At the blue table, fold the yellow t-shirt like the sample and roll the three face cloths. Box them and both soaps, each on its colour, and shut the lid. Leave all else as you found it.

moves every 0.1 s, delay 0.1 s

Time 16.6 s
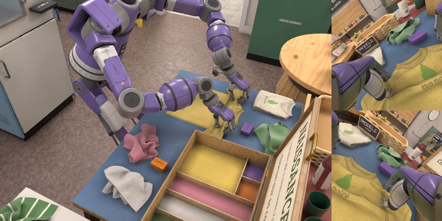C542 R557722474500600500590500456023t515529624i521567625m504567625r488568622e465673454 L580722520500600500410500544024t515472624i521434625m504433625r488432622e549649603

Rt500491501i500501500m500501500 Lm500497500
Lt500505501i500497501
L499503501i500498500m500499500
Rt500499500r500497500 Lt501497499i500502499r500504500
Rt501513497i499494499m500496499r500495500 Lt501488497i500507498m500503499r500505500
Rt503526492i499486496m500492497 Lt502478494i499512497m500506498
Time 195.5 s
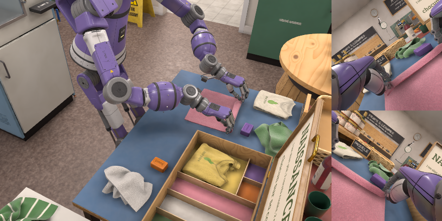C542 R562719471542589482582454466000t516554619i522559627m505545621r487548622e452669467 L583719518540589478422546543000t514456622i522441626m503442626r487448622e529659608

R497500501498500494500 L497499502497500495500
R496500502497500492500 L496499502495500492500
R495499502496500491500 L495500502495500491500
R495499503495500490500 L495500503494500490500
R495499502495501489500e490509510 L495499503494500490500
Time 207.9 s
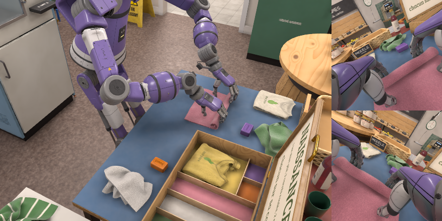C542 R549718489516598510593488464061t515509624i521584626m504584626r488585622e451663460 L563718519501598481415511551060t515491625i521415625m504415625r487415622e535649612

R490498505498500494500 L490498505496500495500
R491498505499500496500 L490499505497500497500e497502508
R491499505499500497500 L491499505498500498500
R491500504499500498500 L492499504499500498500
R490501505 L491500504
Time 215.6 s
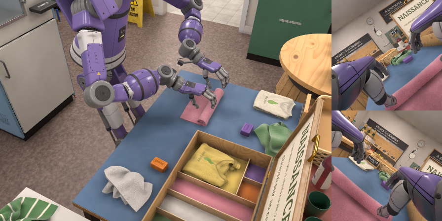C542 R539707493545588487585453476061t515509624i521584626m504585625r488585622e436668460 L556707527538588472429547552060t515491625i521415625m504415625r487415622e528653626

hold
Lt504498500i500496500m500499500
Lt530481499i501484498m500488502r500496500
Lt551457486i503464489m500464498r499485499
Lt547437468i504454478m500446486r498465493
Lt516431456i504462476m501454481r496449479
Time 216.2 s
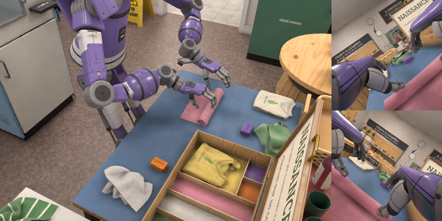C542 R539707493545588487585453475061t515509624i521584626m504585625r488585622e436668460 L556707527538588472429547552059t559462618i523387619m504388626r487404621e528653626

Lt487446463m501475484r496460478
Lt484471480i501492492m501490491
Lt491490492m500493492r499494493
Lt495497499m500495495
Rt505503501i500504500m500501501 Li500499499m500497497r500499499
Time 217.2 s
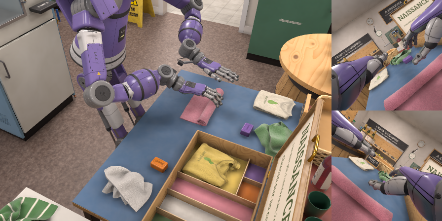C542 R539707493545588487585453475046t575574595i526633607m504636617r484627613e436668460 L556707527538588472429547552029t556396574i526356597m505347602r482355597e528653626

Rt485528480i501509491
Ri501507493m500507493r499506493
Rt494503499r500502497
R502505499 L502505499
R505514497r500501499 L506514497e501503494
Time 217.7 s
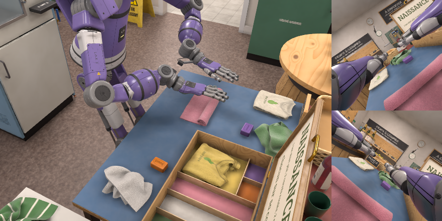C542 R539707493545588487585453475030t558603574i527643597m505653603r482644598e436668460 L556707527538588472429547552029t556396574i526356597m505347602r482355597e528653626

R510525495e505504506 L510524495e499507489
R513534493e508506509 L513533493e497511486
R514536493e509508512 L514536493
R511535494e507510513 L512536494
R509529496e506508513 L509529496
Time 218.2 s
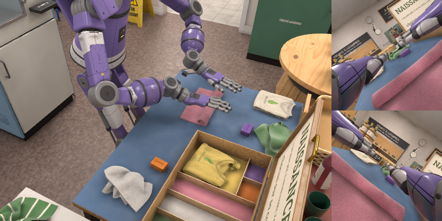C542 R546723490545588487585453476030t556604574i527643597m505653602r483645597e440672465 L562723524537588472429547552029t556396574i526356597m505347602r482355597e527659618

R506525497e505507511 L505524498
R503521498e504506510 L503520499
R502518499e502505508 L502518499
R502512499 L502512498
R501508500 L501509499
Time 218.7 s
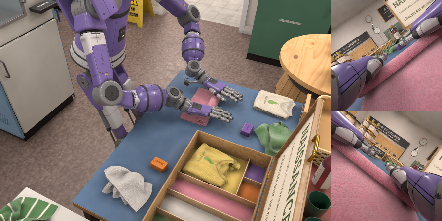C542 R548733489545588487585453476030t556604574i527643597m505653602r483645597e442675469 L564733523538588472429547552029t556396574i526356597m505347602r482355597e525663614

R500504499 L501504500
hold
R500501500 L500500500
hold
Lt499500500
R499501500 L499501501
R496502502t499501500 L496502502
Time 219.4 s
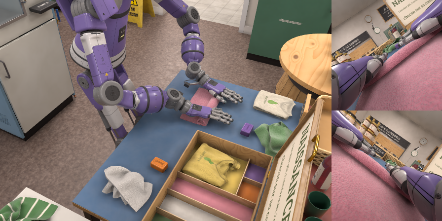C542 R548734489545588487585453475030t556604574i527643597m505653602r483645597e442676471 L564734523538588472429547552029t555396574i526356597m505347602r482355597e524664614

R493502503 L493502504
R490501505 L490502505
R488501506 L488501506
R487501507 L487500506
R487500507t501500500 L488500507t501500501
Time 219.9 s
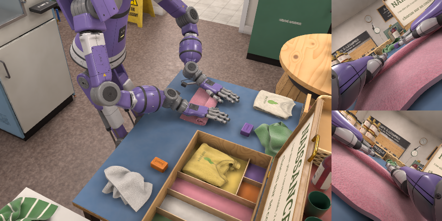C542 R543735491545588487585453475029t555604574i527643597m505653602r483645597e438677471 L559735525537588472429547552029t555396574i526356597m505347602r482355597e522665616

R487500506 L487501507
R487500506t501499500 L486501507
R486500507t499500501e492500498 L487500507e498500506
R487500507t499500501 L487500507e499499505
R487501507 L487500507
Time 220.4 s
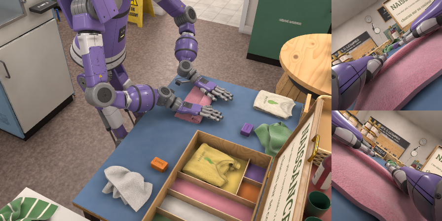C542 R536735495545588487585453475030t557603575i527643597m505653602r483645597e433677470 L553735529538588472429547552030t556396575i526356597m505347602r482355597e520665620

R488501506t499500500 L488501506
R491500505t501500500 L491500505t500500499
R494500503t499500500 L494500503
hold
hold
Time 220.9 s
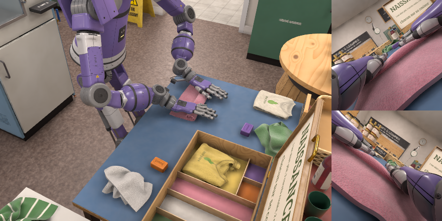C542 R531735497545588487585453475030t555604575i527643597m505653602r483645597e430677470 L548735531538588472429547552029t555396574i526356597m505347602r482355597e519666622

Rt500500499
Rt501500499
R500495501 L499495500
R499486501 L499485500
R498475500501500501500t501500500 L499475500501499502500
R498468500505501505500e502488482 L498468501502499507500e513483509
R497465501508501508500e506485479 L496466501502499511500e516478510
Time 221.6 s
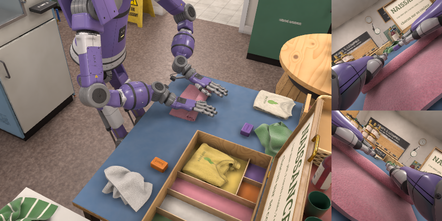C542 R531728497544589488585455475030t556604574i527643597m505653602r483645598e429674466 L547728531536589473427545552029t556396574i526356597m505347602r482355597e522662625

R495466502510501511500e507483480 L494466501503499514500e516476508
R493467503511502512500e507483482 L492467501503499516500
R491472505511501512500 L490471501503498516500
R490479505510501511500 L489478501503498514500
R492484504508501509500 L490484500503499512500
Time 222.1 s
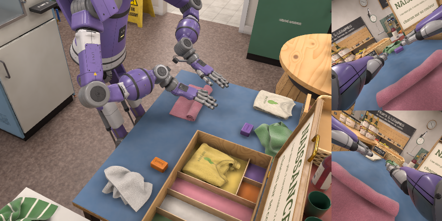C542 R527712500526597504591477466030t556604574i527643597m505653602r483645598e433667458 L542712532512597477417523551029t556396574i526356597m505347602r482355597e528651628

R494491502505501506500 L494492501502500508500
L498497501
L499499500
hold
hold
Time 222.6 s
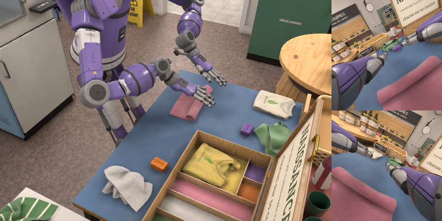C542 R524709501519598509592486464030t556604574i527643597m505653602r483645598e433665456 L540709532503598480415514551029t556396574i526356597m505347602r482355597e529649628

Lt503502501i500502502
Lt519519512i498510510m500506506r501502502
Lt521547530i497521519m499520516r502511510
Lt498575544i496529521m499536520r503521517
Lt455587538i496527516m500534515r504526517
Lt442568519m500522507r503519511
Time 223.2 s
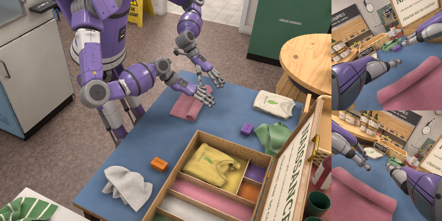C542 R524709501519598509592486464030t556604574i527643597m505653602r483645598e433665456 L540709532504598480415514551054t576442605i523377616m504369618r484367608e529649628

Lt461539502i499507503m500512502r502517507
Lt485517497
Lt492507498
Rt500500501i500499501
Rt514488507i499494507m500496503r500499501
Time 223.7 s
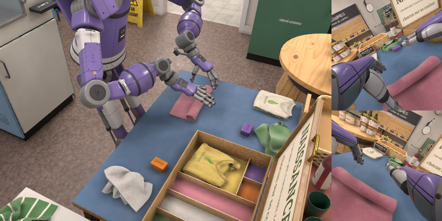C542 R524709501519598509592486464030t556604574i527643597m505653602r483645598e433665456 L540709532503598480415514551096t519512623i521394624m504394625r488393621e529649628

Rt522461524i497485515m500488511r501493508
Rt508433540i495470522m499472518r503483515
Rt470415542i495470519m499464517r504477517
Rt441422525i497480511m500471511r503477514
Ri499491504m500482504r502482509
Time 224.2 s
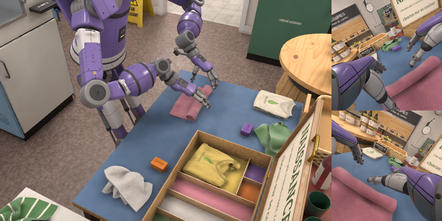C542 R524709501519598509592486464067t567537616i522615620m504624621r485628613e433665456 L540709532504598480415514551096t515513623i521394624m504394625r488393621e529649628

Rt474477497m500492501r501487505
Rt490492498
Rt496497499
Rr500499500
Rt500501500i500499500m500499500r500498500 Lt500498500i500501500m500501500r500501500
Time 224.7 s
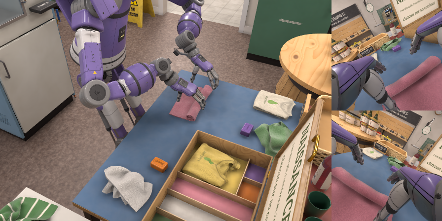C542 R524709501519598509592486464096t515488623i521605624m504606625r487607622e433665456 L540709532504598480415514551096t515513623i521394624m504394625r488393621e529649628

R500507502501500503500 L498508499501500502500
R500516504502500505500t500501500i500499501m500498500 L495517497503500505500t500498501i500501501m500502501r500502500
R500521504503500506500r500499500 L494521497504500506500m500501501
R500520502502500506500t500502501i500498501m500498500r500498500 L497519498503500505500t500498501i500502501m500502500r500502500
R500518501502500505500i500499500m500499500r500499500 L499518500502500504500t500499500m500501499r500501500
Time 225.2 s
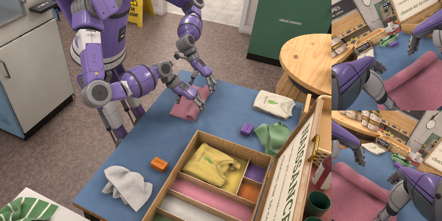C542 R524715502512599512593493464096t515489623i521604625m504604625r487605622e435667458 L538715531497599483415507552096t515510624i521395625m504396626r488396622e529651626

R500516501502500504500i500498501m500498500r500499500 L500517500502500503500t500499501i500502501m500502500r500501500e501502495
R499512500 L500512500502500503500m500501500
R499507500500500501500t500503500i500497500m500498500 L500506500t500497500m500502500r500502500
R499502500t500505501i500497501r500494500 L499501501t500496501m500501500r500505500
R498500501t499502500i500499500m500499500r500500499 L498500502t500486503i500504501m500503500r500505500
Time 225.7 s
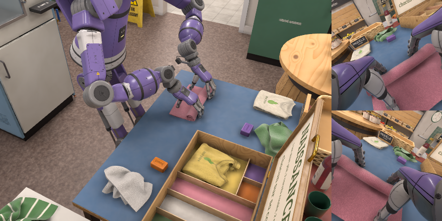C542 R524721502507599514593498464095t516491624i521600626m504602625r488603622e436668459 L537721531493599486415501552095t515508624i521399626m504398625r488398621e529653624

R498500501t499507501i500497500m500498500r500496500 L498500502499500499500t500497501i500501500m500503500r500502500
R497500501500500499500t500520503i500489502m500494501r500495500 L498500502t500499500i500500499m500504500r500502500
R497500500499500497500t501536501i500484501m500490500 L497500502499500497500m500503500
R497500500498500495500t502547496i500479499m500487500 L496500502498500495500i501498498m500504500r500503500
R496500501497500494500t502538493i500485498m500489500r500498500e492501500 L496499502496500494500i501501498r500503500
